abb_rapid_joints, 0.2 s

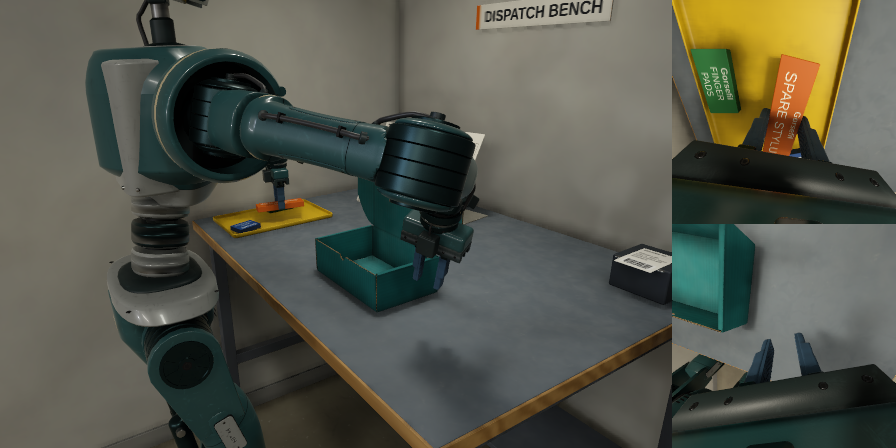R joints 76 72 -97 118 85 -61 18, 383 -264 122, 7 27 -96, 45 -87 -21, 31. L joints 84 71 -116 73 98 -59 -9, 430 530 56, 1 0 -100, -18 -98 0, 38. Torso joints 480. Base. Camera -159 -906 519, 46 83 -33, 87 -49 -3
T_ROB_R: MoveAbsJ [76.3,72.5,-96.6,117.8,85.4,-60.6,17.8], vmax, fine, tool0;
T_ROB_R: g_MoveTo 30.5;
T_ROB_L: MoveAbsJ [84.1,70.7,-115.7,73.5,97.5,-59.1,-9.1], vmax, fine, tool0;
T_ROB_L: g_MoveTo 38.3;
Set_torso [479.6];
Set_base [0.0,0.0,0.0];

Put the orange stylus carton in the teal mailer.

T_ROB_L: MoveAbsJ [87.5,72.8,-114.6,84.3,92.4,-62.9,-6.3], vmax, fine, tool0;
T_ROB_L: g_MoveTo 28.5;
Set_base [-0.1,0.0,0.0];
